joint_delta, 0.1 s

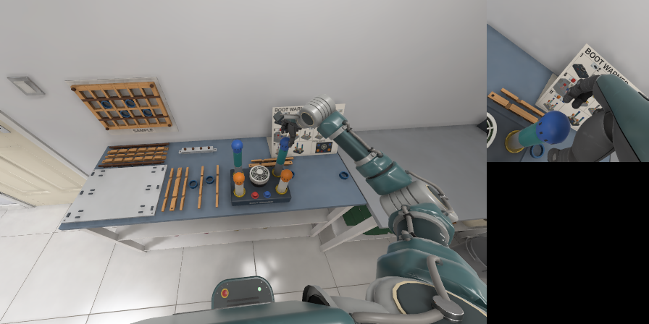R joints 48 50 -41 101 44 -78 35, 607 -238 323, 0 0 -100, 100 0 0, 67, tips 14 6 124, 24 88 125, 6 88 125, -10 42 59, -22 41 54. Torso joints 851. Base. Camera 129 -12 786, 62 -6 -78, -9 -100 0

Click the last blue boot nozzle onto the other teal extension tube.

R496527515530521486502504t501497500i500502500m501502500r500499504l501499503 B500500500
